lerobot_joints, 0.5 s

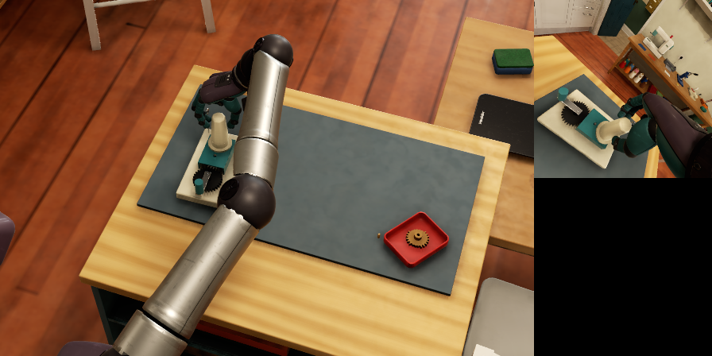R joints 16 68 58 35 -15 89 -88, 682 96 128, 1 0 -100, -18 98 0, 36, tips 15 21 124, 23 72 125, 6 72 125, -10 40 66, -21 39 60. Torso joints 661. Base. Camera -435 -430 1555, 57 21 -80, 35 -94 0
{"j1.pos": 16.2, "j2.pos": 68.0, "j3.pos": 58.0, "j4.pos": 34.8, "j5.pos": -14.9, "j6.pos": 89.3, "j7.pos": -87.5, "grip.pos": 37, "thumb_x.pos": 14.9, "thumb_y.pos": 21.3, "thumb_z.pos": 124.0, "index_x.pos": 23.4, "index_y.pos": 71.8, "index_z.pos": 125.0, "middle_x.pos": 6.3, "middle_y.pos": 71.9, "middle_z.pos": 125.5, "ring_x.pos": -10.0, "ring_y.pos": 40.4, "ring_z.pos": 66.0, "little_x.pos": -21.4, "little_y.pos": 39.3, "little_z.pos": 59.6, "t1.pos": 661.1, "forward.pos": 0.0, "left.pos": 0.0, "turn_left.pos": 0.0}

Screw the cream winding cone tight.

{"j1.pos": 8.3, "j2.pos": 73.2, "j3.pos": 57.2, "j4.pos": 18.6, "j5.pos": -17.1, "j6.pos": 104.4, "j7.pos": -99.0, "grip.pos": 11, "thumb_x.pos": 16.3, "thumb_y.pos": 38.7, "thumb_z.pos": 120.8, "index_x.pos": 23.0, "index_y.pos": 60.5, "index_z.pos": 123.8, "middle_x.pos": 6.3, "middle_y.pos": 61.3, "middle_z.pos": 123.1, "ring_x.pos": -10.0, "ring_y.pos": 40.4, "ring_z.pos": 64.0, "little_x.pos": -21.4, "little_y.pos": 39.3, "little_z.pos": 57.6, "t1.pos": 661.0, "forward.pos": 0.0, "left.pos": 0.1, "turn_left.pos": 0.0}
